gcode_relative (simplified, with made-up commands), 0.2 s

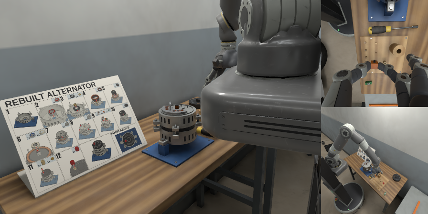R 261 -454 154, 0 0 -100, 95 -32 0, 13, tips 0 -20 175, 30 96 176, 0 16 177, -30 94 176. Base. Camera 21 530 433, 47 -82 -31, -88 -48 -7

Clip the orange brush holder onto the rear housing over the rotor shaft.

G91 G1 X22.7 Y40.2 Z13.6 A0.0 B0.0 C0.7 S0.0
